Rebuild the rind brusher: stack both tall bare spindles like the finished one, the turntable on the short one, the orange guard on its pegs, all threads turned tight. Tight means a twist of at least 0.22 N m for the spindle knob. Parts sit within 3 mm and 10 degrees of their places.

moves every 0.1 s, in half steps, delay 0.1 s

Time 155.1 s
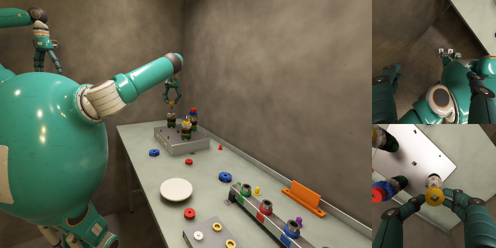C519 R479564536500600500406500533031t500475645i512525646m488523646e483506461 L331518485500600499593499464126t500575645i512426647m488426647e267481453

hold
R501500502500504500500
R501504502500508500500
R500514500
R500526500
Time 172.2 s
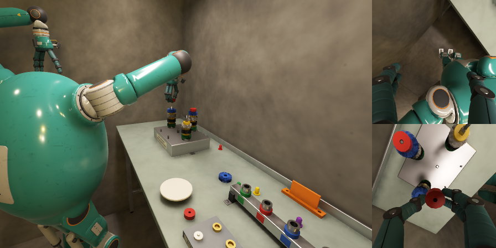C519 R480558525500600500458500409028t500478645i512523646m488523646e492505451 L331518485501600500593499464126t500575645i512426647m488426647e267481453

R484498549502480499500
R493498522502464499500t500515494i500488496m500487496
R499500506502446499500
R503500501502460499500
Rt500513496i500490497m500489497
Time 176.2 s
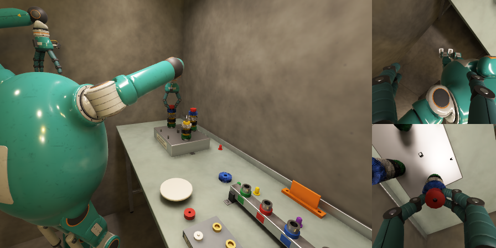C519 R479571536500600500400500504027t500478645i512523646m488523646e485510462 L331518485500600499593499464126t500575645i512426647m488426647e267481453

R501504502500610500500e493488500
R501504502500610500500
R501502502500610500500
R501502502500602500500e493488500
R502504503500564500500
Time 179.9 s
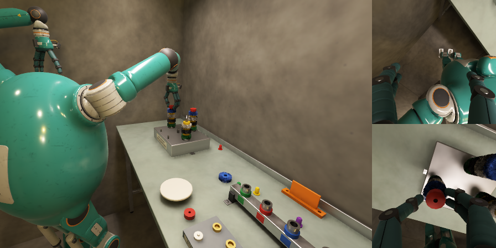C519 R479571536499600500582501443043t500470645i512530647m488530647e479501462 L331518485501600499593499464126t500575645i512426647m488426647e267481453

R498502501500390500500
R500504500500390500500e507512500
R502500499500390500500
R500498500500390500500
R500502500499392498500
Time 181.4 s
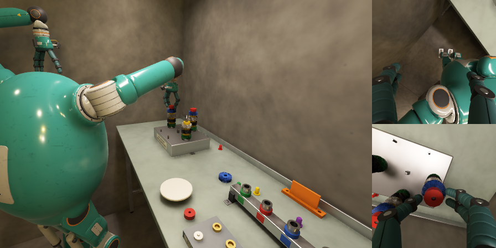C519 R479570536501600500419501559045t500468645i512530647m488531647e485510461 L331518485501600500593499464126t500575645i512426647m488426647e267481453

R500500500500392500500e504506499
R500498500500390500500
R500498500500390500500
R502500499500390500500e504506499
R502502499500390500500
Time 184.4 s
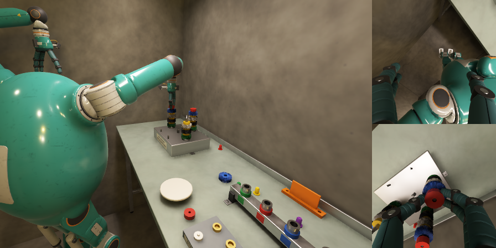C519 R478571536500600499516501599027t500476645i512520646m488522646e484508462 L331518485501600499593499464126t500575645i512426647m488426647e267481453

R502500503500602500500
R504500502500604500500e494488502
R504500502500604500500
R503500501500604500500
R503500501500604500500e493486497
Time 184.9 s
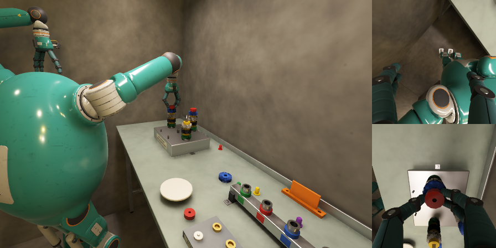C519 R478571536499600499590501543027t500476645i512520646m488522646e482506462 L331518485501600499593499464126t500575645i512426647m488426647e267481453

R503500501500604500500
R503500501500602500500
R502500499500602500500e490486499
R502500499500604500500
R500500500500604500500
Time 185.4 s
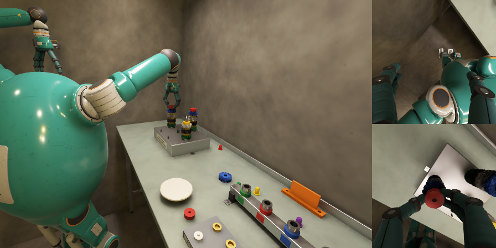C519 R479571536499600500586501449027t500476645i512520646m488522646e480502462 L331518485501600499593499464126t500575645i512426647m488426647e267481453

R500500500500604500500e488486500
R500500500500596500500
R500500500500560500500
hold
hold
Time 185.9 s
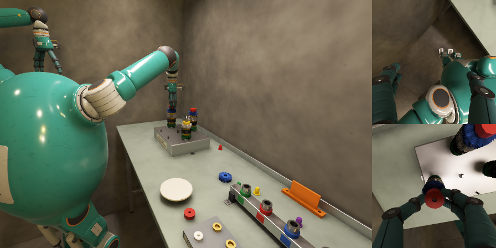C519 R479571536500600500528500404027t500477645i512520646m488522646e478499462 L331518485501600499593499464126t500575645i512426647m488426647e267481453

hold
R497498499t500511497i500493498m500492498
Rt500499500i500499500m500499500
R500496500t500499500i500501500m500501500
R500496500500494500500t500498500i500502500m500503500
R498498501500454500500t500497500i500504500m500504500
R500498500500412500500t500494500i500507500m500507500e509508499
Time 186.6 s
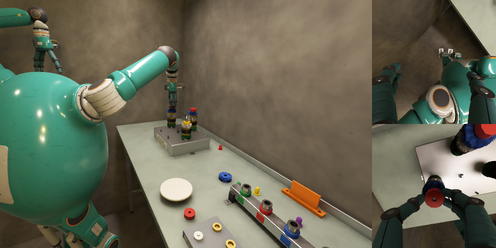C519 R479570536500600500534500406033t500474645i512523646m488524646e478499462 L331518485501600499593499464126t500575645i512426647m488426647e267481453

R502500499500394500500t500495500i500508500
R500500500500392500500i500506500m500504500
R500500500500390500500i500503500e508512497
R502502499499390498500
R500500500502390499500i500499500
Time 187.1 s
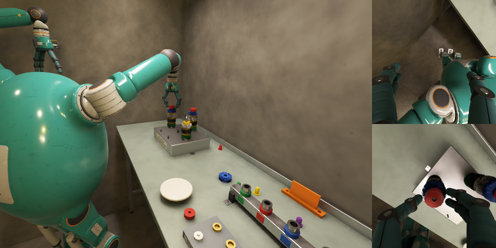C519 R479570536499600500597501478045t500469645i512531647m488530647e480503462 L331518485501600499593499464126t500575645i512426647m488426647e267481453

R500502500500390500500e509512499
R500500500500390500500
R500500500500390500500
R500500500500392500500e504508499
R500500500502392499500
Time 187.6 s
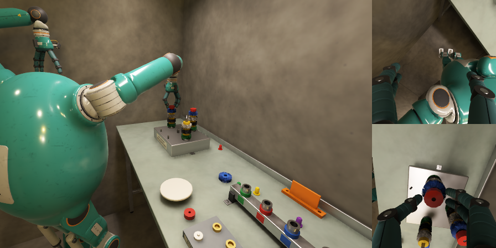C519 R479570536499600499569501573045t500469645i512530647m488530647e483506462 L331518485501600499593499464126t500575645i512426647m488426647e267481453

R500500500502390499500
R500500500499390498500e503510501
R500500500499390498500
R498500501500390500500
R500502500500390500500e504508499
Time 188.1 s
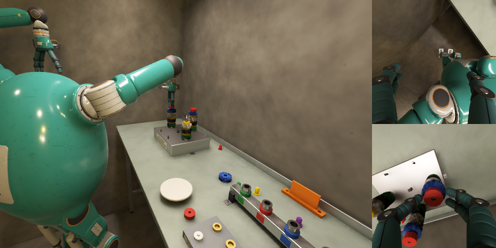C519 R479570536500600500472500596045t500469645i512530647m488530647e484509462 L331518485501600499593499464126t500575645i512426647m488426647e267481453

R502500499500390500500
R500498500500390500500
R500502500499392498500e503510498
R500502500502390499500
R500500500500390500500e503506498
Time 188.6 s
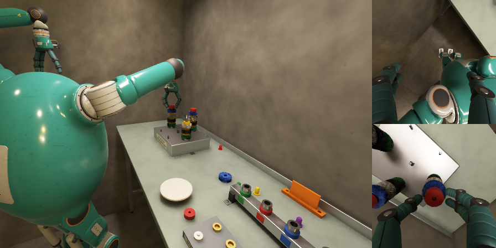C519 R479570536501600500403501526045t500468645i512530647m488530647e486512462 L331518485501600499593499464126t500575645i512426647m488426647e267481453

R502500499499390498500
R500500500502390499500
R500502500500390500500e503506498
R500500500500390500500t500504500i500496500m500496500
R498498501500390500500t500511500i500489500m500489500
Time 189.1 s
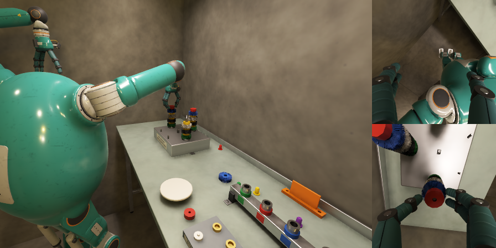C519 R479571536500600500429500429045t500469645i512530647m488530647e487514461 L331518485501600499593499464126t500575645i512426647m488426647e267481453

R502500499500398500500t500506499i500495499m500495499
R500502500502436499500t500502500i500498500m500498500e502500499
Rt500502500i500499500m500499500
R500502500t500512497i500491498m500491498
R500504500500508500500t500520493i500484496m500484496
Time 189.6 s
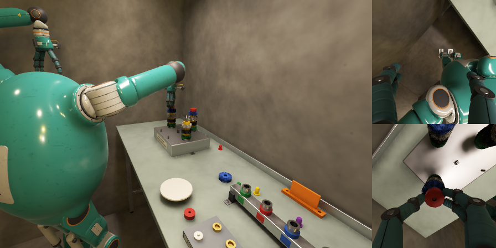C519 R479571536500600501481501402032t500475646i512524647m488524646e487515461 L331518485501600499593499464126t500575645i512426647m488426647e267481453

R500502500498542501500t500515495i500488497m500489497
R500502500498580501500t500515495i500488497m500490497
R500502500500600500500t500517494i500487496m500489496e497492499
R500502500500602500500t500518493i500486495m500487496
R500502500500602500500t500520492i500484495m500486495
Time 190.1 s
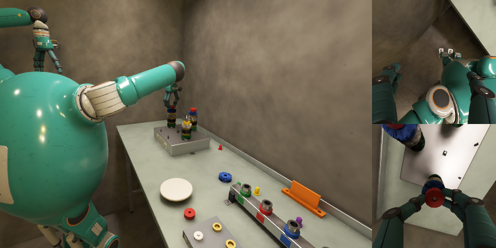C519 R479571536500600501429501430028t500477645i512523646m488521646e487514461 L331518485501600499593499464126t500575645i512426647m488426647e267481453

R500502500500604500500e497490499
R500502500500604500500
R500500500500602500500
R498500501501602502500e496490501
R498502501501602502500
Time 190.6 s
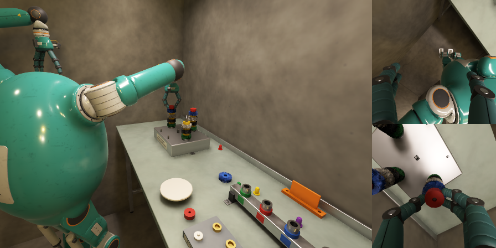C519 R479571536501600500402501519027t500477645i512522646m488521646e486513461 L331518485500600499593499464126t500575645i512426647m488426647e267481453

R498500501500604500500
R498500501498604501500e494490502
R499502503501602502500
R499500503501602502500
R499500503500602500500e493490500
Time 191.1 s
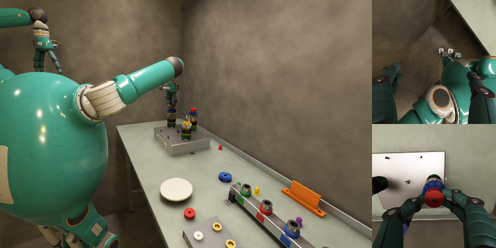C519 R479571536500600500460501592027t500477645i512522646m488521646e485510462 L331518485500600499593499464126t500575645i512426647m488426647e267481453

R499500503500602500500
R499500503500604500500
R499500503500604500500e492488498
R499500503500602500500
R499500503502602499500
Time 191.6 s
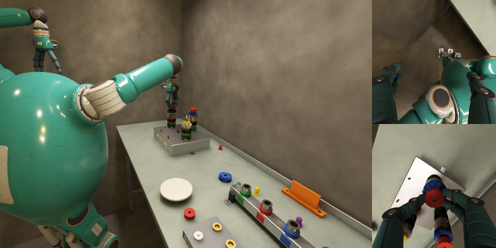C519 R479571536500600499554501584027t500477645i512522646m488521646e483508462 L331518485501600499593499464126t500575645i512426647m488426647e267481453

R502500503503602501500e494488499
R502500503501602502500
R501500502500602500500
R501500502500604500500e491486501
R501500502500604500500
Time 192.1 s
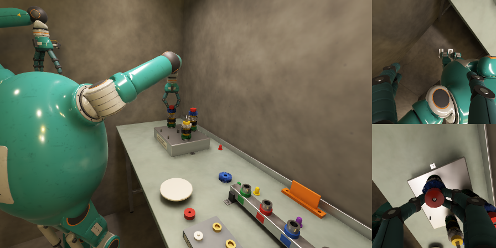C519 R478571536499600500600501504027t500477645i512522646m488521646e482505462 L331518485501600499593499464126t500575645i512426647m488426647e267481453

R501500502500602500500
R501500502500602500500e491486501
R501500502500602500500
R501500502500604500500
R501500502501596502500e488486500
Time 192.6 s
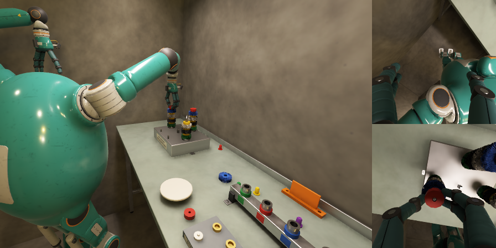C519 R479571536500600500560500420027t500477645i512522646m488521646e479501462 L331518485500600499593499464126t500575645i512426647m488426647e267481453

R501500502500560500500
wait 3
Rt500510497i500491498m500493498
R500498500t500499500i500499500m500499500
Rt500498500i500501500m500501500
R500496500500492500500t500497500i500503500m500503500
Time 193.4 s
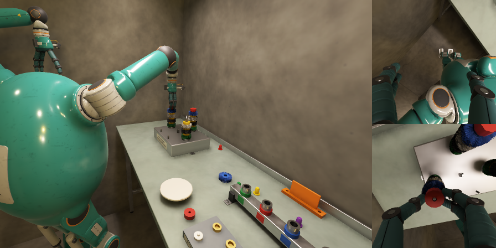C519 R479571536500600500527500404030t500476645i512523647m488522646e477499462 L331518485501600499593499464126t500575645i512426647m488426647e267481453

R500498500500454500500t500497500i500504500m500504500
R500500500500414500500t500495500i500506500m500507500
R503502501500394500500t500495500m500507500e511514498
R503500501500390500500m500505500
R500500500500390500500m500502500
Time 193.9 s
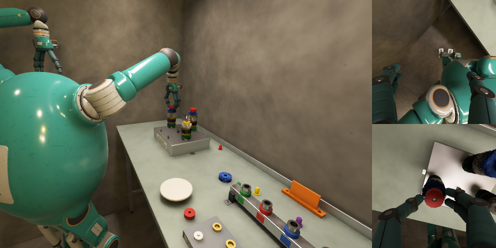C519 R479571536500600500580500440042t500470645i512530647m488530646e479501462 L331518485501600499593499464126t500575645i512426647m488426647e267481453

R499502498500390500500e509512499
R500500500500390500500
R500500500500390500500
R500502500500390500500e507510500
R500500500502390499500
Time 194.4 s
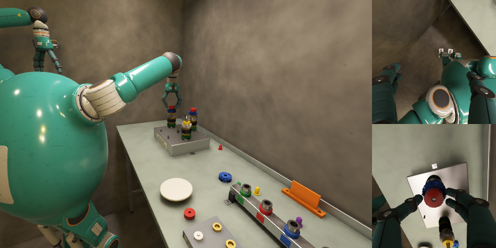C519 R479571536499600499592501539044t500469645i512531647m488531646e482506462 L331518485501600499593499464126t500575645i512426647m488426647e267481453

R500500500502392499500
R500498500500390500500
R500500500499390498500e501508502
R499502498499390498500
R497500499500390500500
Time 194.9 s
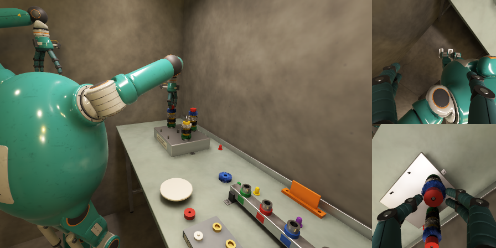C519 R479571536500600500514500599044t500469645i512531647m488531646e484508462 L331518485501600499593499464126t500575645i512426647m488426647e267481453

R500502500500390500500e504508499
R503500501500390500500
R500498500500390500500
R500500500500390500500e504508499
R500500500502390499500
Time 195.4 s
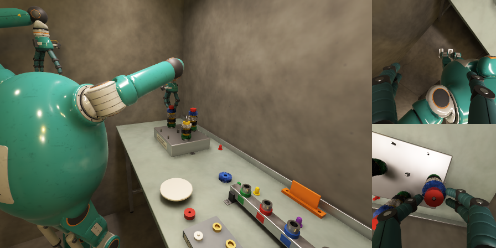C519 R479571536500600500422500562044t500469645i512531647m488531646e485511462 L331518485501600499593499464126t500575645i512426647m488426647e267481453

R500500500502390499500
R500502500499390498500e503508501
R500500500499390498500
R500500500500390500500
R500500500500390500500e503506498
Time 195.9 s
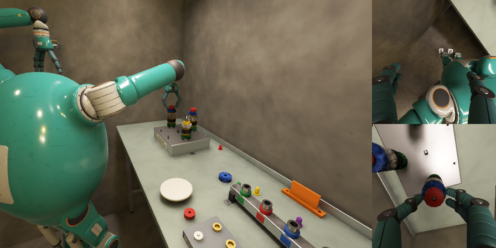C519 R479571536501600500407501464044t500469645i512531647m488531646e486513462 L331518485501600499593499464126t500575645i512426647m488426647e267481453

R502500499500390500500t500504500i500495499m500496500
R500498500500390500500t500511500i500488499m500488500
R500502500500398500500t500505499i500495499m500496499e502506499
R500502500502436499500t500502500i500498500m500498500
R500502500t500502500i500499500m500498500
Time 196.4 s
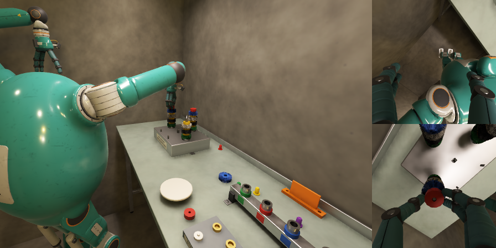C519 R479571536500600500477500403032t500475645i512523646m488524646e487515462 L331518485501600499593499464126t500575645i512426647m488426647e267481453

Rt500513497i500491498m500490498
R500504500500508500500t500521492i500484495m500483495
R500502500498546501500t500524490i500483494m500481494
R499502498498588501500t500518494i500489497m500486496
R497502499500606500500t500515495i500491498m500487497e496490501
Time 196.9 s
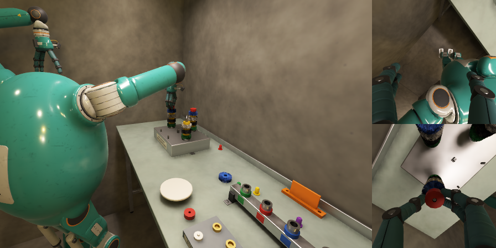C519 R479571536500600500458500409027t500478645i512521645m488523646e488515461 L331518485501600499593499464126t500575645i512426647m488426647e267481453

R497502499500608500500t500517494i500489497m500486496
R498502501500610500500t500519493i500487496m500484495
R498502501500610500500t500522491i500486495m500483494e496490501
R498502501500610500500t500521491
R499502503501610502500t500521492
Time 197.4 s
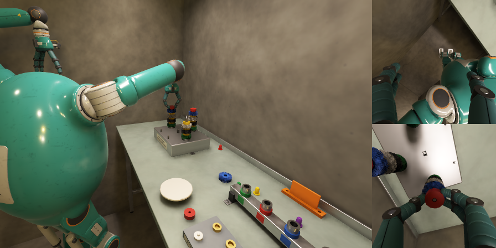C519 R479571536501600500401501489027t500477645i512521646m488523646e486513461 L331518485500600499593499464126t500575645i512426647m488426647e267481453

R499500503501610502500e494490502
R499500503500610500500
R499502503500610500500
R501502504501612502500e494490502
R501500504501610502500
